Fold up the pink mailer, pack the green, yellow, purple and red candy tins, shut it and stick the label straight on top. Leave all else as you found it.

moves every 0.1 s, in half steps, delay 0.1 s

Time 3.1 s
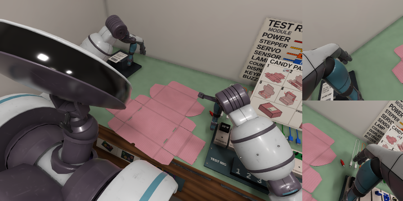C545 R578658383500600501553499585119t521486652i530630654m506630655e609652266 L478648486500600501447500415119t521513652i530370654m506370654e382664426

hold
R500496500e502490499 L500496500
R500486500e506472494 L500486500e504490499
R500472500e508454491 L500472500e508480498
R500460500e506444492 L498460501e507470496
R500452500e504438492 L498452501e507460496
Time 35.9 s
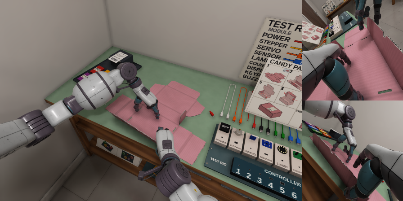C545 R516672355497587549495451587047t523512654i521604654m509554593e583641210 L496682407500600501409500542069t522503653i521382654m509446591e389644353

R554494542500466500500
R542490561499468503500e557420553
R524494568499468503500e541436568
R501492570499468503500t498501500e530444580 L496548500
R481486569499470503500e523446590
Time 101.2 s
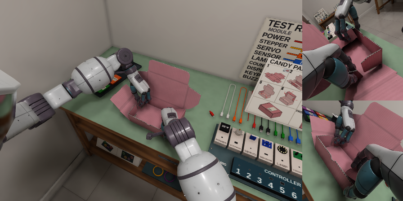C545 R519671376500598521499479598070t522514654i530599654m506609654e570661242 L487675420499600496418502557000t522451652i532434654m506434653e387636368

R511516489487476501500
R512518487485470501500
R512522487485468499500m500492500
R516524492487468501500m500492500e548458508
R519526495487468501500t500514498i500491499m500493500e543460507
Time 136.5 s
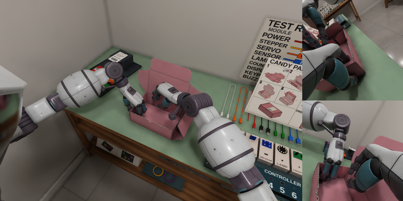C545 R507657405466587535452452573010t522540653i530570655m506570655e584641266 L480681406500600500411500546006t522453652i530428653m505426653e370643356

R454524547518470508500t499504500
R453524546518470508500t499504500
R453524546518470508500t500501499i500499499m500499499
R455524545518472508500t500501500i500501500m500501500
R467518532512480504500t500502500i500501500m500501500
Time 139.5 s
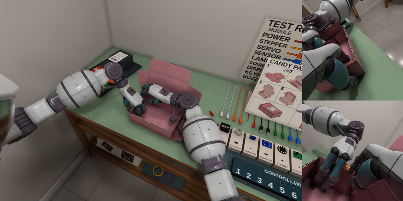C545 R493667419445573540439432541008t521546653i531574656m506576656e562652281 L479682405500600500411500546006t522454652i530428653m506426654e371643356

R507510497t500498500i499482493m501478491 Lt504479493i499513496m501507497
R526488484488500492500t500495500i499487494m500483491 L500508504t504480492
R550470464489502489500t500491500i499495495m499491493 Li499514495m500508497
R568456449489502487500t500491500i499504498m500494492e580454463 Lt505482493m500511496
R571450445489500487500t500500501i500510503m500507502e582446463
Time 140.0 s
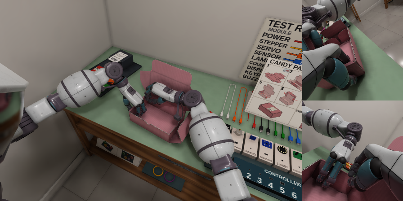C545 R502661412451580536435440547003t521539653i529563650m506561649e574646276 L480682406500600499411501547004t522452651i529429654m506426654e371643356

R572456447489500489500t500501500i500512504m500514505e572450460 Lt505480492m500508496
R571462445489500489500t500498500i501513504m499517506
R574470440489500489500t500493499i500513502m499516503
R575474437490500491500t500490500i500512501m500514501
R574480436491500493500t500491500i500509500m500510500
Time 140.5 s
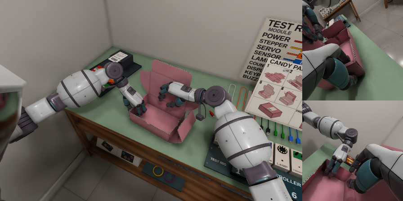C545 R523651396461587529430451552029t521534653i530583654m506583654e591634262 L480682406500600500411501546004t522452651i529429654m506426653e371643356

R575482437492502495500e548464439
R577484437492502495500e546464435
R577486437493500494500t501500500i500500501m500499500e540466436
R575508439498496501500t500497500i500503500m500502500e523486436
R575532448504490511500t500494500i500506500m500506500e503512439
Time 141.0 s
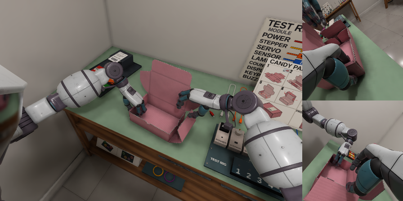C545 R544647379465590526428456554040t521528653i530588655m506588654e602626245 L479682406500600500411501546004t522452651i529429654m506426653e371643356

R566556460510486520500e485536454
R554566473513486523500
R531552486511490517500
R512524498
hold
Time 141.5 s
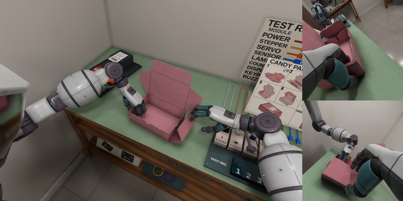C545 R555658372449581530431441543051t521522653i530594654m506594654e597635238 L480682406500600499411500546004t522452651i529429654m506426653e370643356

hold
hold
hold
R485518484504506505500
R469530473510512509500
R457530488508510510500
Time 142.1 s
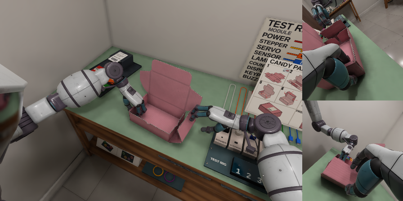C545 R553661370449580532434439544051t521522653i530594654m506594654e595638232 L480682406500600499411501546004t522452651i529429654m506426653e371643356

R456518513504506505500
R452514527e486514520
R452510531500500500500e488510526
R451508529e487510528
R452512527499500498500
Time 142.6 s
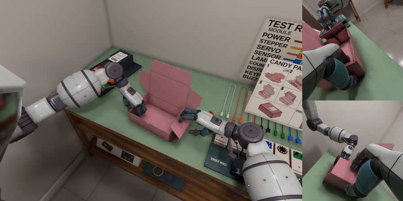C545 R540664375447577537437436544051t521522653i530594654m506594654e591643236 L479682406500600499411501546004t522452651i529429654m506426653e371643356

R452510525498500494500
R453510524495500491500
R465512515491500486500m500500501 Lt506480492
R477514507487500483500
R485516499486500480500
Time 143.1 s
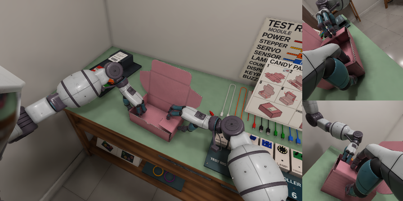C545 R529667380454583532432444548052t521522653i530594654m506595655e592641243 L479682406500600499411501546004t522452651i529429654m506426653e371643356

R485518495485500478500m500499500
R486522492486500480500t501501500i500499500e522470517
R488522492487500483500
R490518491485500482500t501504500i500498500m500498499
R491512493483500479500t501506499i500497499m500497499
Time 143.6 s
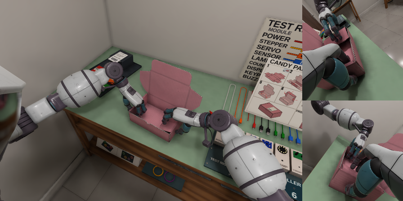C545 R526673377470593521424464554052t521522653i530593654m506594655e596634249 L479682406500600499411501546004t522452651i529429654m506426653e371643356

R494506496490500485500t500506499
Ri500497500m500497500
Rt500504500
hold
Rt501504500i500498500m500498500
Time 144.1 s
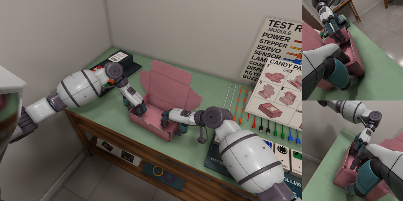C545 R525674376479597515421474556045t521526653i530590654m506591654e597632251 L479682406500600499411500547004t522452651i529429654m506426653e371643356

Rt501505500i500497500m500497500
R498500501t501506499i500496499
Rt501508499i500496499m500497499
Rm500497499
Rt501506499i500499500
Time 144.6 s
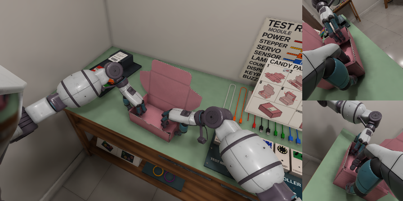C545 R525674376479597515421474556041t521527653i530588654m506589654e597632251 L479682406500600499411501547004t522453651i529429654m506426653e371643356

Rt501504499m500499500
Rt501502500i500501501
R498504501496500495500t501506499i500498500
R498510501488500485500t502511498i500495499m500497499
R499514503486500480500t502514497i500493498m500496499
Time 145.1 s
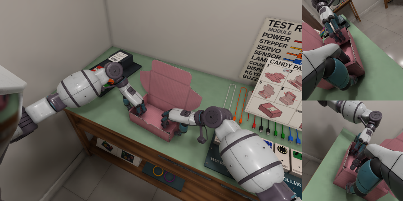C545 R525675376481597513420478556040t521528653i530588654m506589654e598630253 L479682406500600499411500547004t522453651i529429654m506426653e371643356

R499518503486500480500t502513498i500493499m500495499
R498520501487500482500t502513498i500494499
R500522500488500485500t502512498i500495499m500497499
R500520500492500490500t502513498i500495499m500497500
R500516500495500493500t501513497i500495499m500496499
